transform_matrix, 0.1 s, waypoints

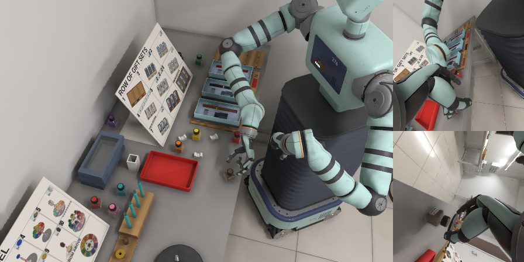R 496 137 65, 80 15 -58, -18 98 0, 31, tips 13 10 104, 13 69 105, 5 37 63. L 360 178 147, 0 0 -100, -9 100 0, 23, tips 13 -14 104, 13 -64 105, 6 -37 62. Base. Camera 848 718 1142, -21 -57 -79, -94 35 0
right matrix: -0.571 -0.184 0.800 0.496 -0.110 0.983 0.148 0.137 -0.813 -0.004 -0.582 0.065; gripper: 0.031; thumb: 0.013 0.010 0.104; index: 0.013 0.069 0.105; middle: 0.005 0.037 0.063
left matrix: -0.996 -0.085 -0.001 0.360 -0.085 0.996 0.002 0.178 0.001 0.002 -1.000 0.147; gripper: 0.023; thumb: 0.013 -0.014 0.104; index: 0.013 -0.064 0.105; middle: 0.006 -0.037 0.062
base: 0.000 0.000 0.000

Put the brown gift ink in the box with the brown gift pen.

right matrix: -0.563 -0.186 0.805 0.497 -0.109 0.983 0.151 0.138 -0.819 -0.003 -0.573 0.063; thumb: 0.013 0.009 0.104; index: 0.013 0.070 0.105
left matrix: -0.996 -0.090 -0.002 0.360 -0.090 0.996 -0.004 0.177 0.002 -0.004 -1.000 0.147
base: 0.000 0.000 0.001
